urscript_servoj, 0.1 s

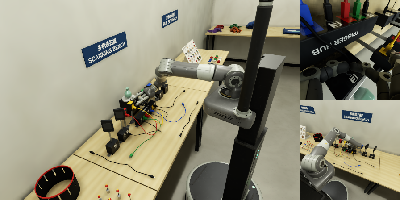R joints -28 81 -50 85 -27 -104 50, 730 150 101, 28 75 -59, -23 65 72, 0, tips 0 -14 157, 30 97 175, 0 9 160, -30 99 174. Torso joints 876. Base. Camera -272 1027 956, 60 -60 -52, -74 -67 -8
servoj([-0.4902, 1.4100, -0.8790, 1.4919, -0.4778, -1.8176, 0.8795])
rq_move(255)
set_thumb([0.000, -0.014, 0.157])
set_index([0.030, 0.097, 0.175])
set_middle([0.000, 0.009, 0.160])
set_ring([-0.030, 0.099, 0.174])
set_torso([0.876])
set_base([0.000, 0.000, 0.0000])

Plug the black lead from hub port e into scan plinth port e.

servoj([-0.4898, 1.4124, -0.8809, 1.4792, -0.4771, -1.8113, 0.8842])
set_thumb([0.000, -0.007, 0.154])
set_index([0.030, 0.096, 0.176])
set_middle([0.000, -0.003, 0.153])
set_ring([-0.030, 0.096, 0.175])
